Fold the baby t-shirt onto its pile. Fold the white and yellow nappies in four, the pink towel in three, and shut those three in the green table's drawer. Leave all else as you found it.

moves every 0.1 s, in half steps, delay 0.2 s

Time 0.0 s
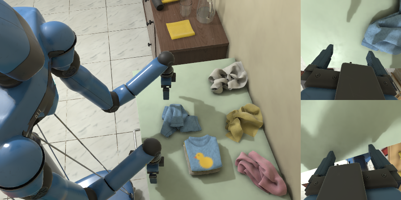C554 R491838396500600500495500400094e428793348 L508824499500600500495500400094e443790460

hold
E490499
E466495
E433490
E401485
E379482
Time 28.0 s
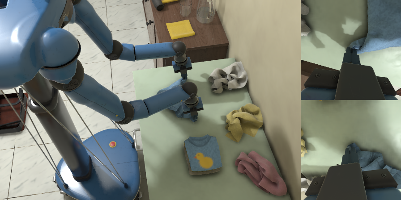C554 R543839468518598503402518487004e461770431 L534839532517599502402517487004e445773524

hold
hold
R500500500500500500510 L500500500500500500510
R500500500500500500509 L500500500500500500509
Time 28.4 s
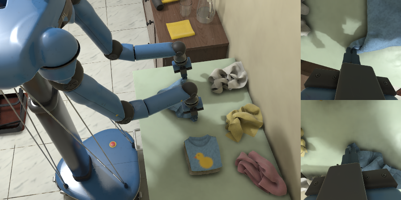C554 R543839468518598503402518487004e461770432 L534838532517598503402517487004e445773524

hold
hold
hold
hold
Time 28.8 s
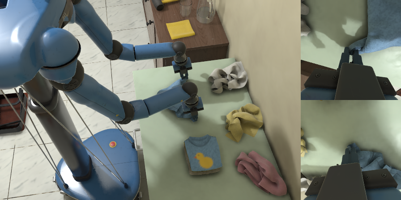C554 R543839468518598503402518487008e461770431 L534839532517598503402517487014e444773524

hold
hold
R500498500500500500517 L500498500500500500517
hold
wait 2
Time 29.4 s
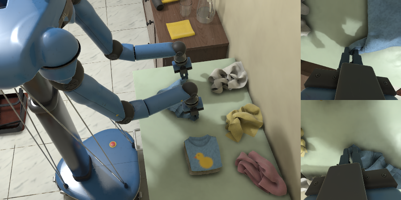C554 R543839468518598503402518487021e461770432 L534838532517598503402517487019e445773524

hold
hold
R498500500500500500514 L500500500500500500514
R498498500
L500498500
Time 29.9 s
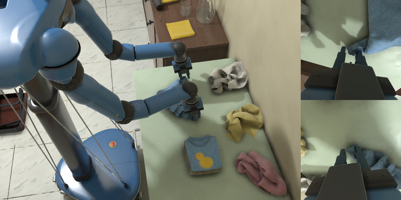C554 R543839468518598503402518487030e461770432 L534838532517598503402517487030e445773524

hold
R500500500500500500506 L500498500500500500506
R500498500
hold
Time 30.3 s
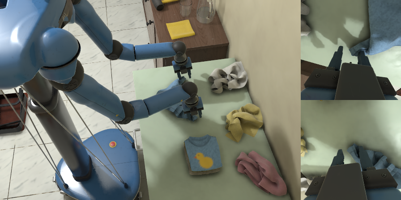C554 R543838468518598502402518487049e461770431 L534838532517598503402517487049e445773524

hold
R499490496 L498488504
R497472490 L493472509
R494454483 L488456517
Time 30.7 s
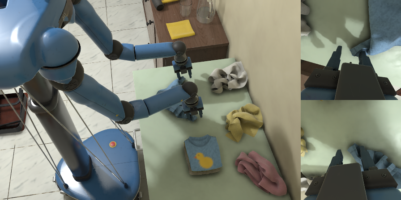C554 R543838468518598502402518487050e461770431 L534838532517598503402517487050e445773524

R489442474 L483442522
R481440461 L470438528
R472444448 L453442534
R466450439 L443450539
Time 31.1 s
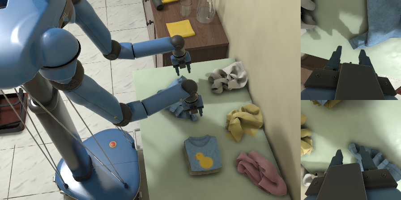C554 R541829464518598503402518487050e458771429 L532829535517598502402518487050e442773525

R462456437 L437458536
R468470452 L450470526
R485488478 L476486513
hold
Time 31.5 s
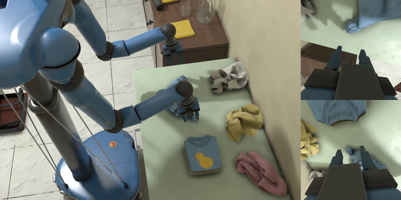C554 R534818452518598503403518487050e450775423 L520818543518598502402518487050e433776526

hold
hold
hold
hold
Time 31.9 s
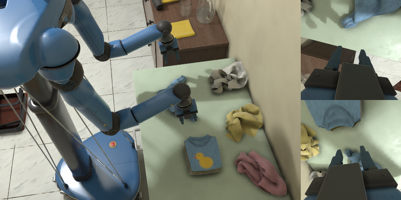C554 R533816449518598503402518487050e448775422 L517816545517598502402518487050e431776526

L496498499
hold
hold
hold
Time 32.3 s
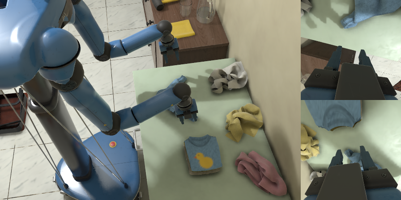C554 R532816449518598502402518487050e448775422 L517816545517598503402517487050e431776526

R498500502498486500500 L495502491498496500500
R494502503494472499500 L490506485498490502500
R491502507494468499500 L486506480498488502500
R493502507494466499500 L487506478498490502500
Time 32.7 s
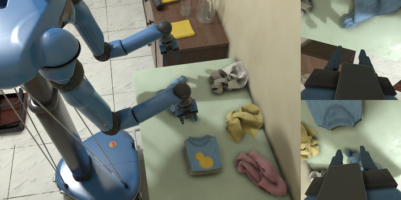C554 R532816449517598503403518483050e448775422 L517816544517598502403517486050e431776526

R493502507494466499500 L487506478498490502500
R493504507494468499497 L485508478498490504500
R493504507494468499497 L485508476498490504500
R491502507494468499500 L485508476498490502500
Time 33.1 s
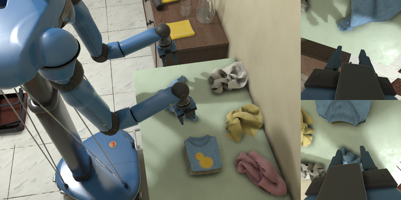C554 R531817450517598502411517458050e447776422 L514818540516599502404516478050e428777524

R491502509494468499500 L485508474498490502500
R491504509494466499500 L483508474498490504500
R491504509494466499500 L483508474498490504500
R491504509496468499500 L485510474498488502500
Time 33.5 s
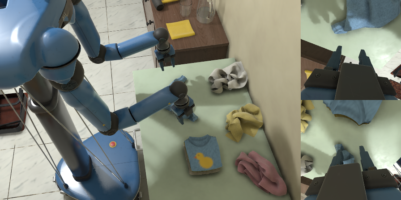C554 R529818452518598502426515434047e446776422 L510820533513599502406513469050e424777523

R491504509496468499500 L485510474500488502500
R491504509494468499500 L483510474499490504500
R491502509494468499500 L482508471498490504500
R491502509494468499497 L482508471498490504500
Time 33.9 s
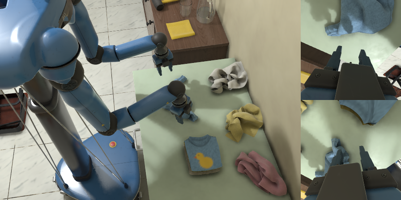C554 R527819454517598503443512419047e444776422 L507822528511599502408511462050e422778522

R491504509494468499500 L483510474498490502500
R491504509494468499500 L483510474498490502500
R491504509494466499500 L483508472499490504500
R491504509494466499500 L483508474499490504500
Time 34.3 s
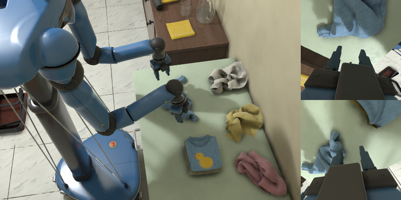C554 R525820456517598502467508406047e443776422 L503824522508600501412508454050e418778522

R491504509494468499500 L483510474498490504500
R491504507496468499500 L483510474498490502500
R491502507496468499500 L483508474500488502500
R491502509494468499500 L485508474499488504500
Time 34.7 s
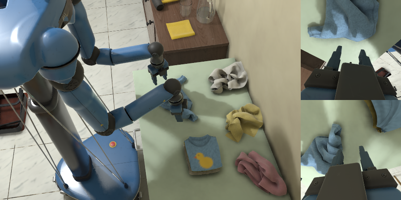C554 R523821458518598502489504401044e442776422 L500826516506600501415505448050e417778522

R491504509494468499500 L485508476498490504500
R491504507494468499500 L485508476498490502500
R493504507494468499497 L487508478500490502500
R493502507494466499500 L487506478500490502500
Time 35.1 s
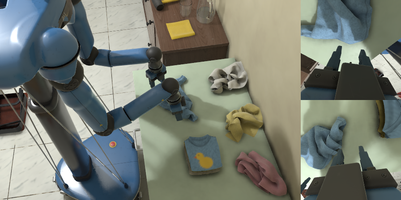C554 R521821460518598503514500401044e441777422 L496828511504600501420503441050e415778522

R493502507494466499500 L486506480498490504500
R493502507494468499500 L486506480498490504500
R493504507494468499500 L488506480500488502500
R493504505494468499500 L488506482500488502500
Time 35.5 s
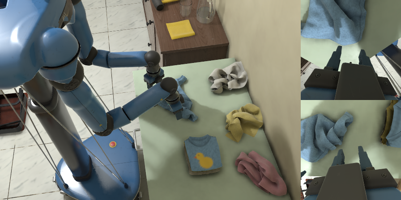C554 R520822462518598502542495409041e440777422 L493830505501600500425501434050e414778522

R494502503494468499500 L490506485500490502500
R496500503496470499500 L492504487500492502500
R498500504498482500500 L495502491500494500500
R500500502498494500500
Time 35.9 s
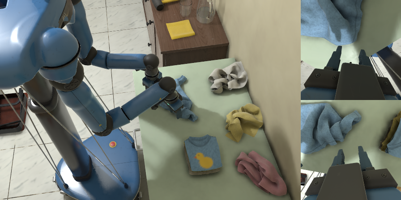C554 R518823463518598502563491423041e439777422 L490831502500600500431500428050e413778522

hold
hold
hold
hold
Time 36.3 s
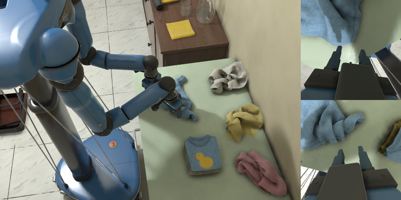C554 R518823463518598502567490426041e439777422 L490832501500600500432500426050e413778522

L502498500
hold
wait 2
R498500500502486496500 L502502498
R498502502505472491497 L502502496500502500500
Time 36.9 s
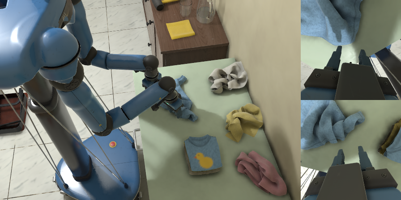C554 R518823463518598502567490426041e439777422 L490831501500600500432500426050e413778522

R496502503508470487500 L502500496
R496502501508470487500 L502500498500502500497
R496502501508470485500 L502502498
R498500504508470483497 L502502498500502500496
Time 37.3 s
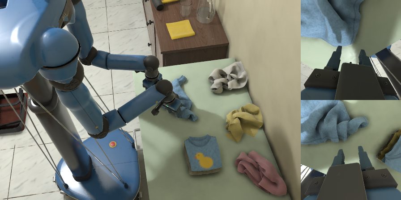C554 R517823464523597510578487439037e435778420 L491832501500600500432500427050e414778522

R496500503509470481500 L502502498
R496500503507472479500 L502500498500502500500
R496500503507474477500 L502500496
R496500503507474477497 L502500496500502500497
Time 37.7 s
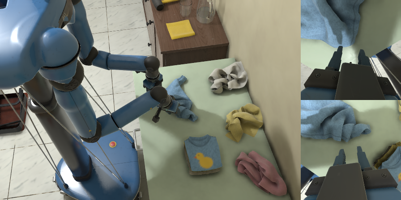C554 R517824464532592522588479458035e428778416 L492832500500600500431500428046e414778522

R494502503507476477500 L502500496
R496500503505476474500 L504502497500502500500
R496500501503478474500
R496500501503480474497 L504500499500502500497
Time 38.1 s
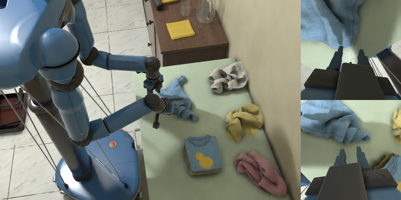C554 R516824465543584534590465474032e420778411 L492832499500600500430500429043e415778521

R496500501503480474500 L504502497
R496502501501482474500 L504502497500502500500
R496502501499484476500 L504502497
R496500501497484475497 L504502497
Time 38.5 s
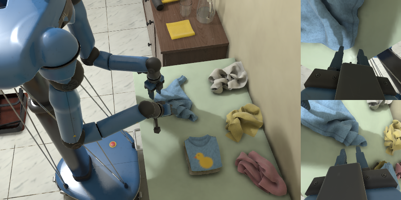C554 R515824465552574543584448487029e412777408 L493833499500600500429500430040e416778521

R496502501497486475500 L504502497500502500500
R496504501495486477500 L504502497500502500497
R496504501495486477500 L505502495
R496504499493488479500 L505504495
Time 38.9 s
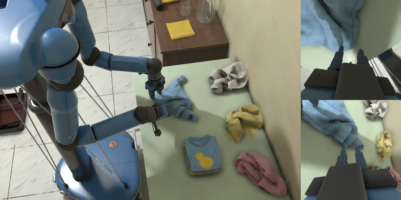C554 R514824466560564548574433498026e407775406 L494833498500600500428500431040e417778521

R498506500490488481500 L507504495
R498506502490486483500 L507502495
R498508502488486484500 L507504495
R500510502486488484500 L507506493500502500500
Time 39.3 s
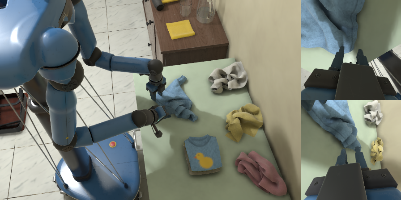C554 R513826466565558550562422509026e404775405 L495834497500600500428500431037e419778520

R507518505486488486500 L509512489
R513526510483486488500 L512518487
R518532514485486488500 L514522486
R518530514487488490500 L512520485
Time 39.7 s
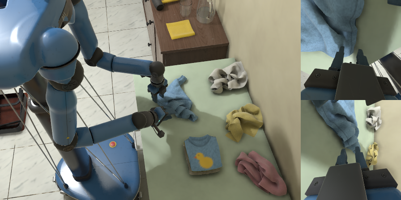C554 R515830467566556550550418526026e406775405 L498837495500600500427500431037e422778519

R511518509491494495500 L507512491
hold
hold
hold
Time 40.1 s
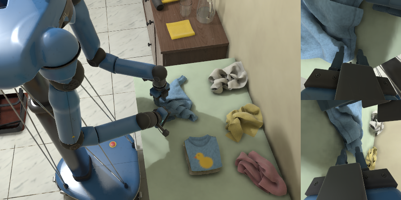C554 R517834469566556550544417534026e410776407 L500840493500600500427500431037e424777518

hold
hold
hold
R505512505 L500508500
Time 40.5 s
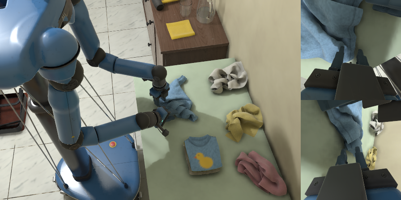C554 R517834469566556550545417534026e410776407 L499840493500600500427500431037e424777518

R511524509 L500514500
R515522512 L500514500
R517514512 L500512500
R517506512 L500508500
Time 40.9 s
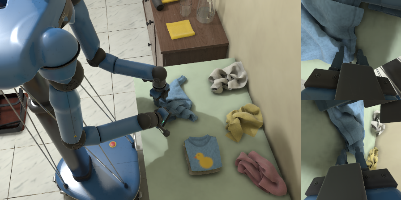C554 R519837471566556550545417534026e412777408 L499842492500600500427500431037e424777518

R513502510 L500504500
R511498509
R511498507500500500497 L500504500
R507500505500500500508 L500504500
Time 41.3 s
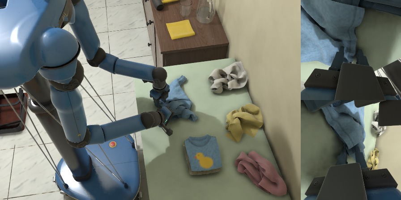C554 R522839473566556550545417534026e417777410 L499843493500600500427500431037e424777518

hold
hold
hold
hold
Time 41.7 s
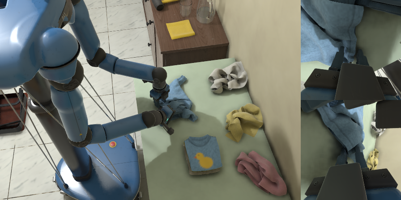C554 R523838474566556550544417534023e418778410 L499843493500600501427501431036e424777518

hold
hold
R500498500500500500495 L500504500498500502493
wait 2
L500504500500500500500
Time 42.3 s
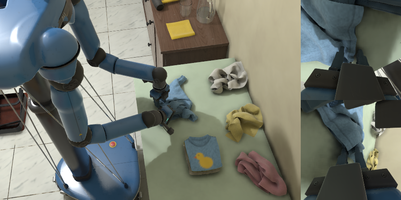C554 R523838474566556550544417534024e418778410 L499843493500600500427500431036e424777518

hold
L498504500
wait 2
R500500500500500500495 L498504500498500502490
L498504500498500502490
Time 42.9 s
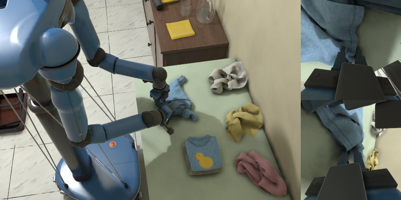C554 R523838474566556550544417534019e418778410 L500843493500600500427501431030e424777518

L498504500500500500490
hold
hold
hold
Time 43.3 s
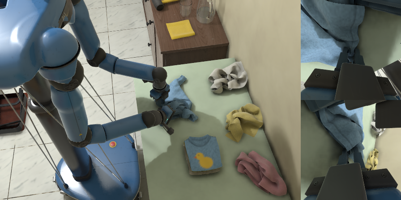C554 R523838474566556550544417534014e418778410 L500843493501600500427501431020e424777518

R502500500500500500495 L498504500500500502492
hold
R500498500
L498504500498500502504
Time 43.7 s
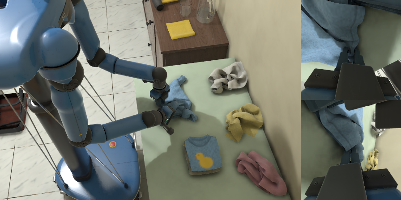C554 R523838474566556550544417534007e418778410 L500843493500600501427501431020e424777518

R500500500
hold
L496504499500500500500
R500500500500500500497 L496504499500500500493
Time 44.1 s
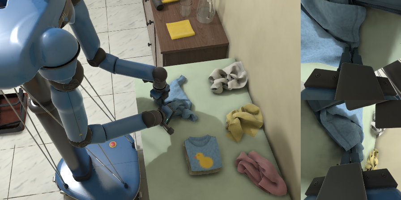C554 R523838474566556550544417534007e418778410 L500843493500600500427500431013e424777518

L498504500500500502493
hold
R500498500500500500505
hold
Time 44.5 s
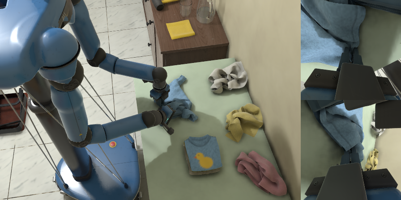C554 R523838474566556550544417534007e418778410 L500843492500600500427500431013e424777518

L498504500500500500504
L498504500500500500495
R500500500500500500495
hold
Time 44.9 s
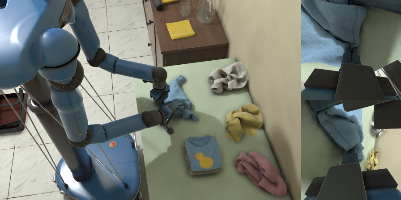C554 R523838474566556550544417534002e418778410 L500843492500600500427500431006e424777518

hold
hold
hold
hold
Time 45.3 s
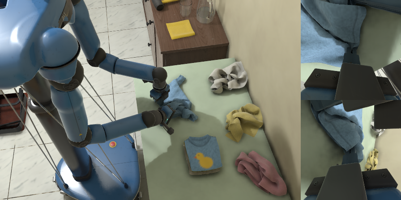C554 R523838474566556550544417534001e418778410 L500843492500600500427500431003e424777518

hold
R500482498500504502500 L503482506501506494500
R499464494499506504500 L508458515502512486500
R497454494498508504500 L512446518502514482500
R499450494496510503500 L512442518505514480500
R502448496496510503500 L516442520505514480500
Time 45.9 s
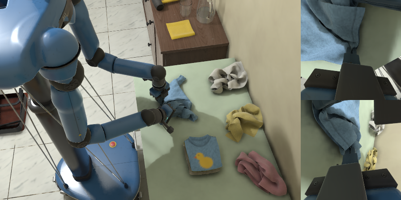C554 R523834473566557549546418533001e416777409 L501839494505600501425505435003e422778519

R504450499498512504500 L519444523507516481500
R508450501497514506500 L523446523507516479500
R512448504497514506500 L525446523507516477500
R514444504498514504500 L527444526509518475500
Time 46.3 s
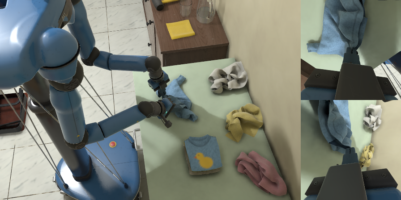C554 R523823472568560542551420531001e415777408 L504826498520598503419518444003e417778521

R514444504498514504500 L527444526511518477500
R514444504499514504500 L527442524511516477500
R513444506500514502500 L527442522511514479500
R515444506498514502500 L527442522510514481500
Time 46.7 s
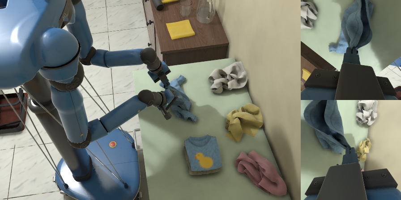C554 R526810473570564532558423526001e420778410 L511812504539592505418538458003e412778522

R516446504498514502500 L527440522510514481500
R513448506500512500500 L526442517510512481500
R508468503 L515464510
L504488502502502496500
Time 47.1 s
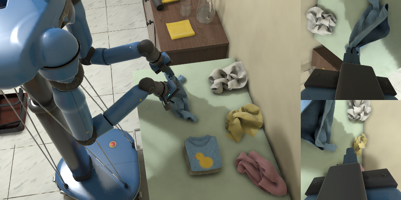C554 R529799474572565525561424521000e424778413 L516801509551586507420551469003e413778522

L500498500
R500500500500500500500
hold
hold
